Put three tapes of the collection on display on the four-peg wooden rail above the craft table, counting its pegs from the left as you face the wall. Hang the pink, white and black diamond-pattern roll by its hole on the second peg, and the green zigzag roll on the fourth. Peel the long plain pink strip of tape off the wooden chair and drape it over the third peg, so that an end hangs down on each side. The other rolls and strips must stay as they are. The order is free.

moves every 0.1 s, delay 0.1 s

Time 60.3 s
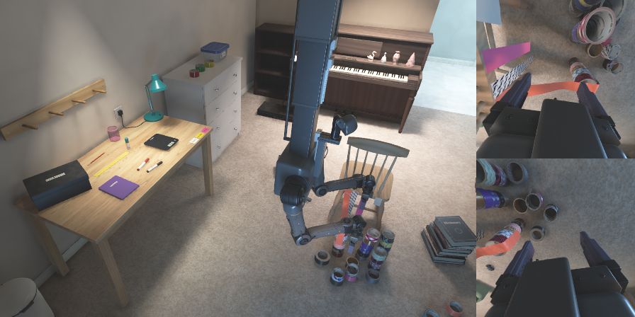C536 R677910583500600500457500410094e588860562 L724911678500600500457500410094e636861666

hold
B502497504
B508491513
B516482526
B523474538
B530467549
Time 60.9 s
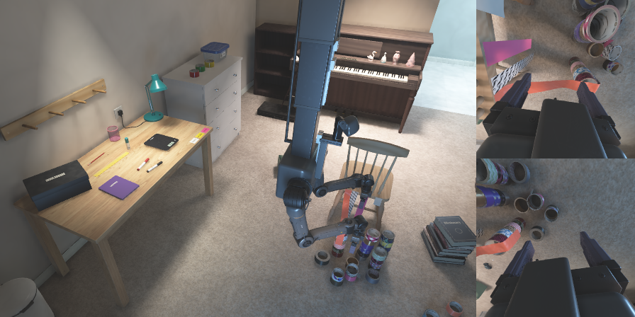C536 R680910583500600500462500408094e592860558 L722911680500600500462500408094e636861663

B536461558
B540457565
B543454569
B544453570
B543454569
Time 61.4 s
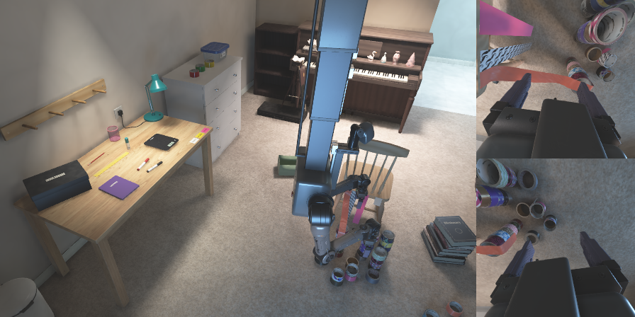C536 R697910576500600500485500401094e616860533 L715911681500600500485500401094e634861646

B541457565
B538460560
B532465552
B525472542
B518480531
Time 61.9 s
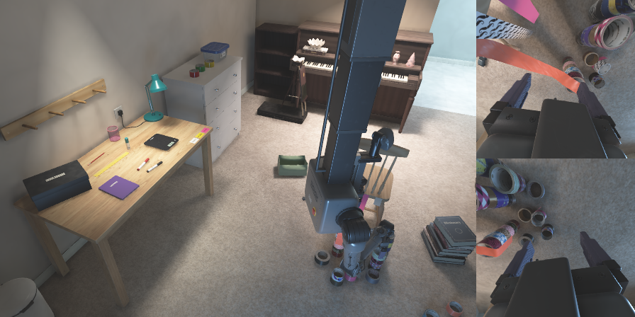C536 R715910574500600500508500400094e646860513 L709911680500600500508500400094e638861627

B511488518
B504496507
B503498506
B507495513
B512491522
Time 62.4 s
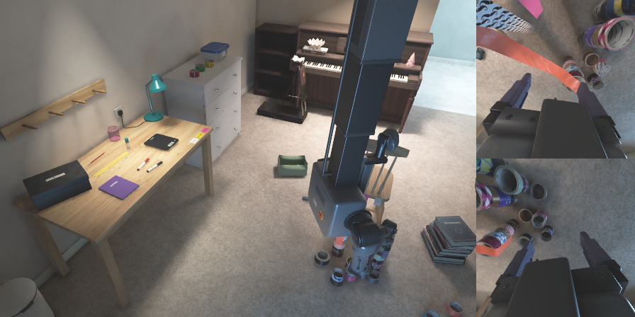C536 R718910576500600500514500401094e656860510 L705911681500600500513500401094e639861623

B517488531
B522485539
B526482547
B530480554
B534478560
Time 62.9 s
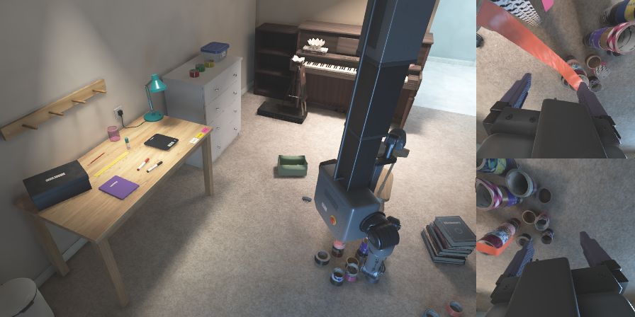C536 R727910583500600500528500404094e672860509 L699911686500600500528500404094e641861619

B537477566
B539475570
B541474574
B543473577
B545472580
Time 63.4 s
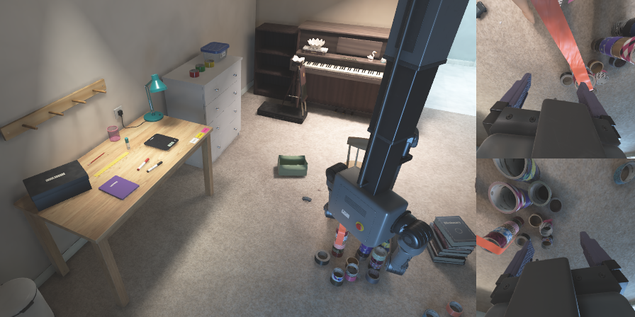C536 R739910600500600500552500415094e705860514 L685911692500600500552500415094e647861613

B546472580
B545472580
B545472580
B544473579
B542474576
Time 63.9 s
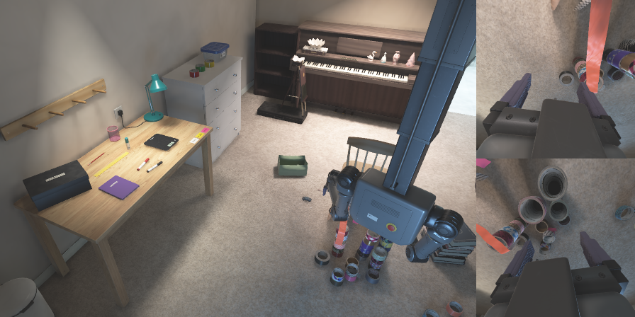C536 R747910624500600500576500435094e741860531 L668911695500600500576500435094e655861607

B540475572
B538476567
B535477563
B532479557
B528481550
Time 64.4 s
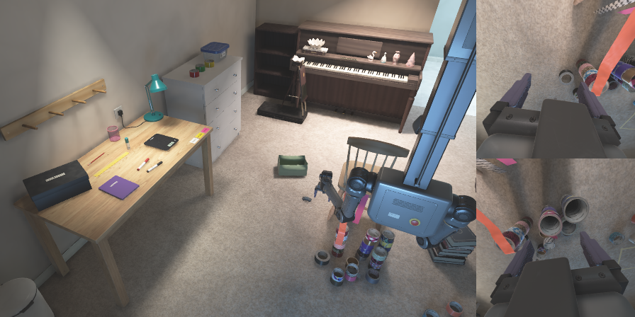C536 R748910645500600500590500457094e766860555 L653911693500600500590500457094e664861605

B524484543
B519487536
B515490528
B510493519
B505496510
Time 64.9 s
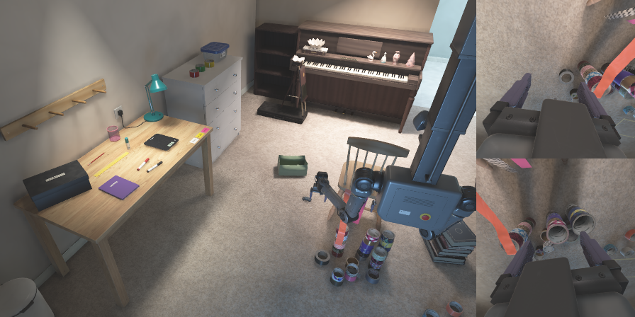C536 R746910656500600500595500470094e778860571 L645911690500600500595500470094e669861604

hold
hold
hold
hold
hold
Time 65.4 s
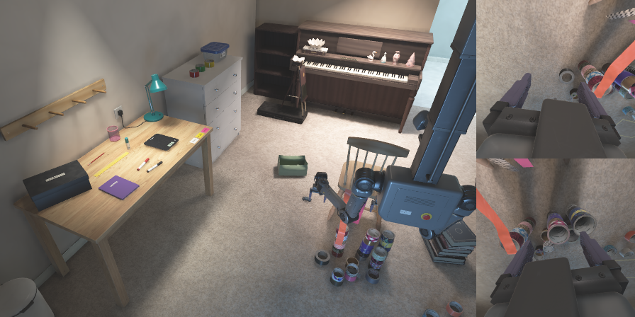C536 R745910657500600500596500471094e779860573 L644911689500600500596500471094e669861604

hold
hold
hold
R505502492500503500460 L509504495501500500460
R512505482500506500460 L520508491501500500460
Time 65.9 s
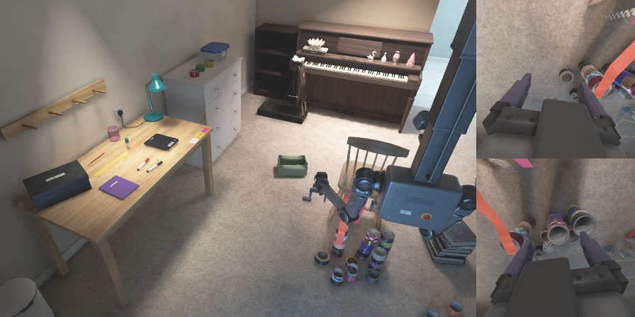C536 R745910657500600500596500470094e779860573 L644911689500600500596500471094e669861604

R521508469500510500460 L533514483501500501460
R527511461500514500500 L542517478502500501500
R528512458500515500500 L546517476501500500460
R527511459500514500460 L545515477501500500460
R527511461500514500461 L544512479501500500467
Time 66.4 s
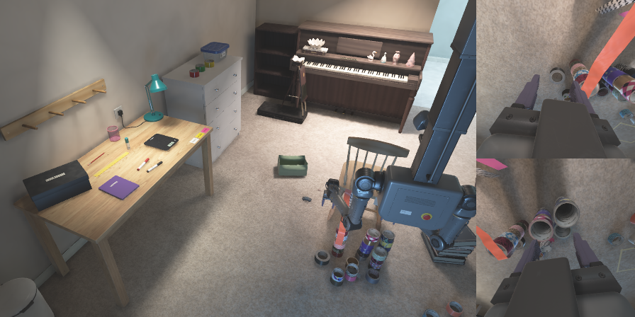C536 R758915638500600500586500450061e787862555 L665919679499600502596502471056e670862591

R527511461499515500500 L543510479500501500500
R527511459499515500500 L544509478499500500500
R528511459500515499500 L544508478498500499500
R528512459500515499500 L543507478
R528512460500514500500 L542507478
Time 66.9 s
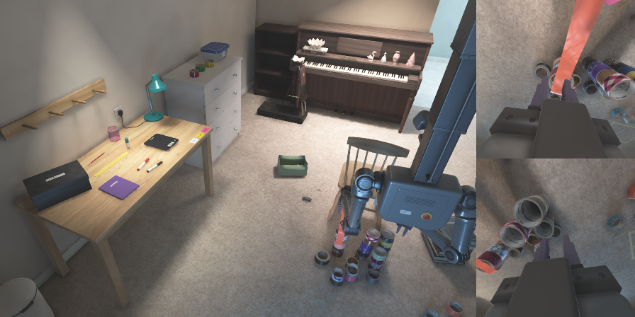C536 R773921616500600500569500427029e794859531 L689924667499600501596502471030e666862581

R526511460500514500500 L542509478
R524510461500514500500 L542511478499500499500
R521509469500511500500 L543512478
R516506479500508499500 L544513479
R508503491500504499500 L544514480
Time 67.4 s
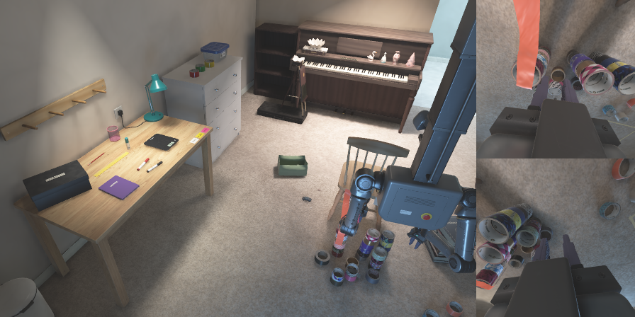C536 R786927596499600500549500413029e785851509 L713930654499600500596501471030e663862581

R503501498 L543514480
L535512483
L525508488499500499500
L513504493
R499500500
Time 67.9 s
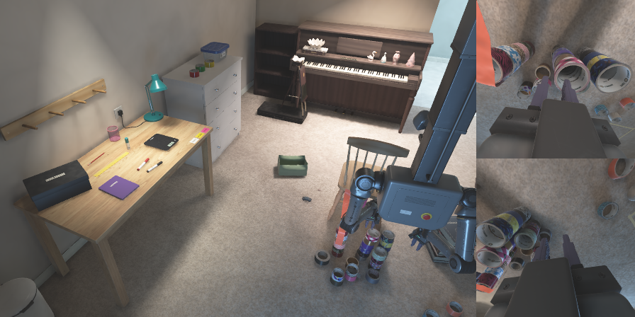C536 R788927594500600500547500412029e784849507 L732936646500600500596500471030e665862587

hold
hold
L499510497
L500522494
L499531495
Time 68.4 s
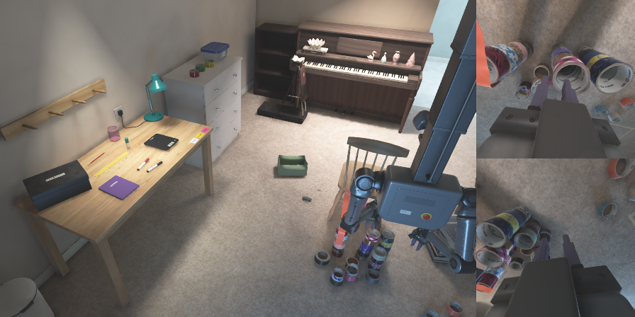C536 R788927594500600500547500412029e784849507 L732940645500600500596500471030e666862586

L499533498
L500526499
L500516500500500500470
L500508500
L501503500
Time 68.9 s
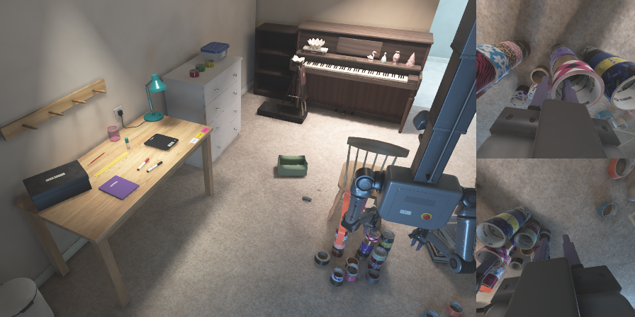C536 R788927594500600500547500412029e784849507 L731953643500600499596500470030e668862589

hold
hold
hold
hold
hold
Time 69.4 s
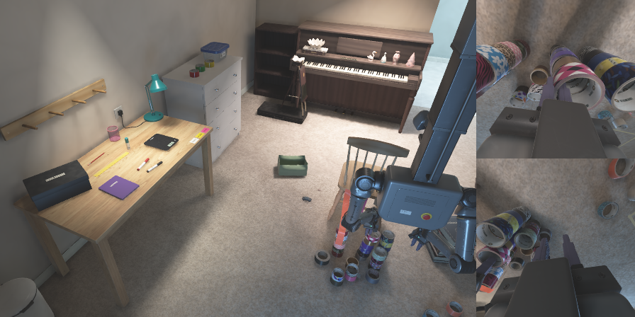C536 R788927594500600500547500412029e784849507 L732953643500600500596500470011e669862590

hold
L499489500
L499480500
L500486500
Re505499499 L500496500
hold
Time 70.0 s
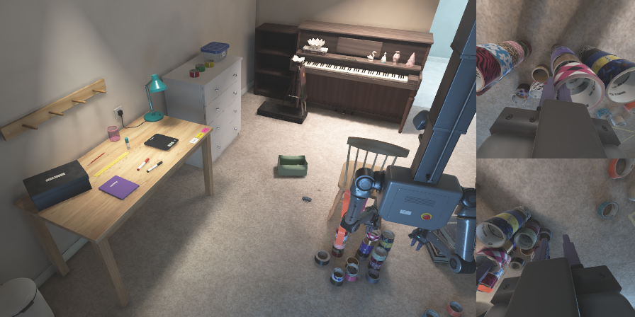C536 R787927594500600500547500412029e784849507 L731948643500600500596500470011e667862588

Re506500499
hold
R498502501500502500500e507501502 L499490501
R492505503500506500500e509502504 L497470502501500499500
R487508505500510500500e510504507 L492457505501499499500
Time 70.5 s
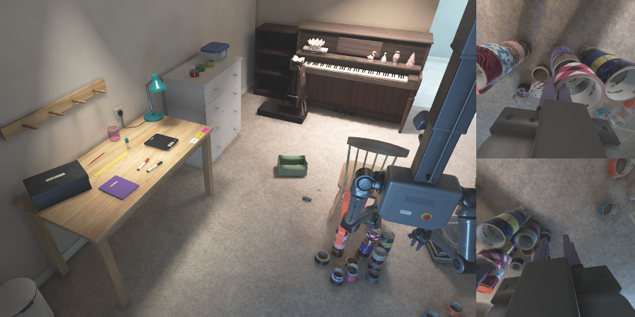C536 R787928595501600500545500411029e788849507 L731944644500600500596500471011e667862588

R481511507500515501500e510506511 L485454510502498498500
R478514509500518501500e510507515 L480455515503498498500
R478515510500519500500e506508516 L477456517504497498500
R478514510500519500500 L477457519505497498500
R477514510500519500500 L476458519505496499500
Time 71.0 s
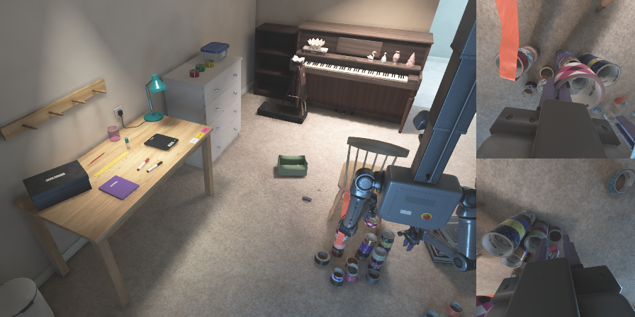C536 R777935599500600500516500401029e794853514 L722919651504600506597497474011e661861580

R477514510500519500500 L475458520506496500500
R478514510501518500500 L475458521507496501500
R478514509501518500500 L474459522508495502500e493500504
R478515509500519500500 L474460523508495502500e493500507
R478515510500519500500 L473460523508495502500
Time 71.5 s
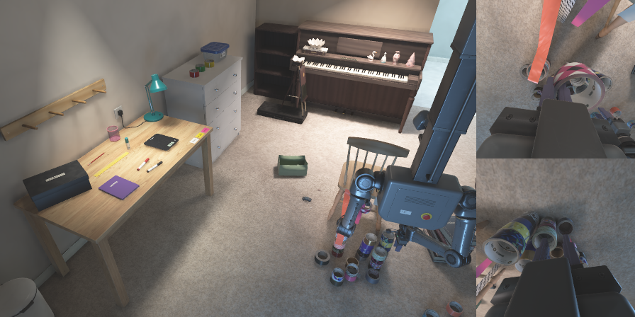C536 R763944605500600500476500403029e788858525 L707894663502598521599502483011e657861579

R478514510500519500500 L473460524509494502500
R478514509500518500500 L472461525510494503500
R477514509500518500500 L471461525511494503500
R478514510500519500500 L471461525511494503500
R478514510500519500500 L471462525511494504500
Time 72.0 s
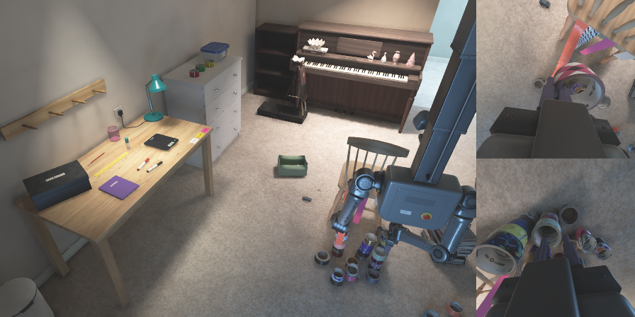C536 R751952610500600500443500418029e774859534 L691872677494592539600509495011e649860587

R481513509500517500500e479499515 L475466522510494503500
R485510507500513500500 L481473517508495502500
R491507503500508500500 L488484510505497502500
L495493504503499501500
hold
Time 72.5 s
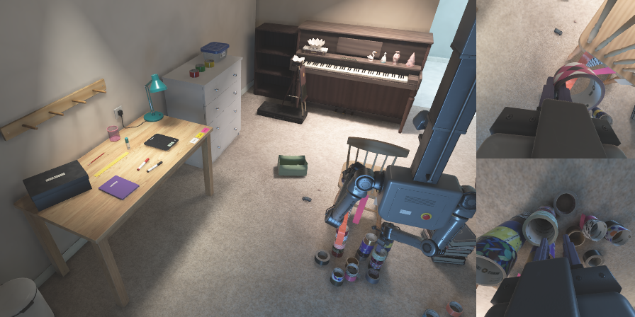C536 R743957613500600499427500431029e766859540 L682860685487586549599513504011e644858594

hold
hold
R499508500
R498518499e500501506
R498527499e502502512
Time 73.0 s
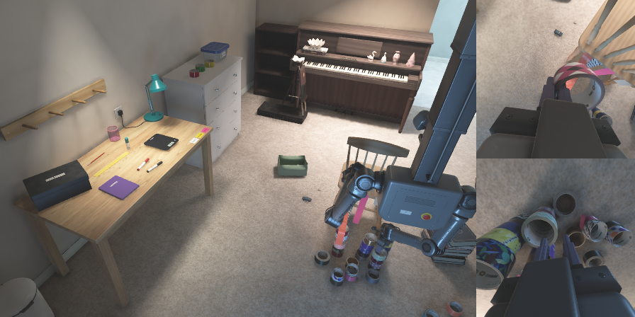C536 R743959613500600500427500431029e766859541 L682860685487586550599513504011e643858594

R500533498e503502517
R500533499501501500500e504502519 L501500500
R499528500e505502520
R499520500e504502516
R499512500500500501471e503502510
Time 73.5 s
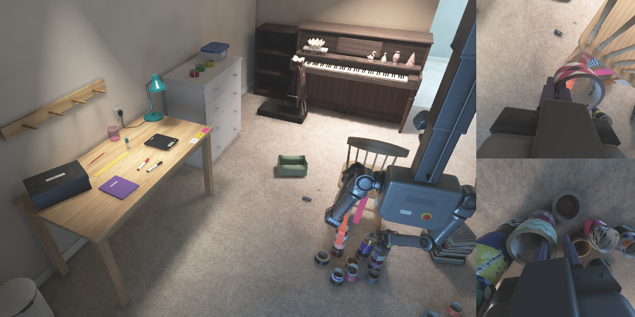C536 R743976612500600500427500432029e768860550 L682860685487586550599513504011e643858594

R500506500
hold
hold
hold
hold
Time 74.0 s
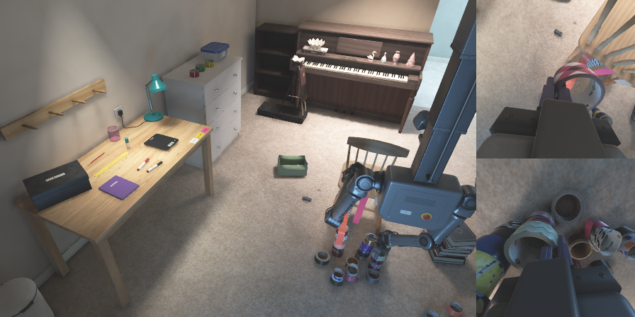C536 R743978612500600500427500432012e768860553 L682860685487586550599513504011e643858594

hold
R500488501 L493491506502499501500
R500475501 L486481512505499503500
R500461500 L478471518509499504500
R500450500500500499500e515500473 L472463523511498505500
R499445500e521501479 L470458525512497506500
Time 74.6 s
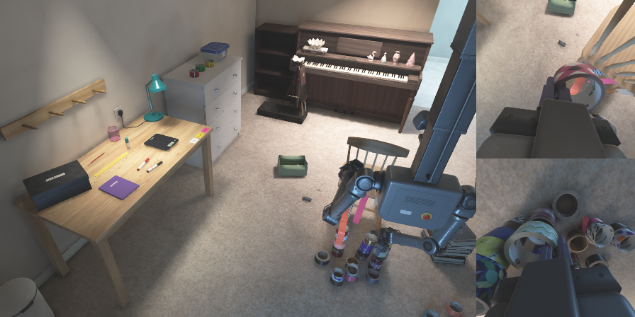C536 R743962612500600500427500432012e772860542 L673848692481578559598518508011e639856600

R500445501e524502487 L471457525513496505500
R503446503500498500500e529503495 L472456525513495505500
R506448505501495500500e537503504 L473455524513495505500
R512450510503491498500e544502512 L474454523513495504500
R519452514505487497500e548500519 L476453522513494503500
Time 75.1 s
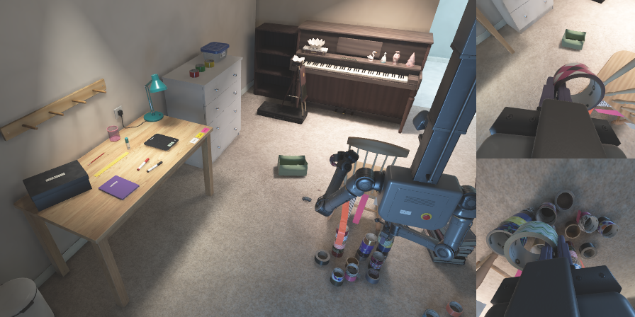C536 R744935614500600502430502428012e785861538 L659826704470562572595523520011e631850610

R525454518506486496500e551497524 L479452522514494502500
R529456520506486494500e552493528 L481451522514494501500
R530457521506487492500e550488530 L485450522514494500500
R531458521506488492500e545485530 L490450522515495499500
R531459522507489491500e541483529 L497450521515496498500
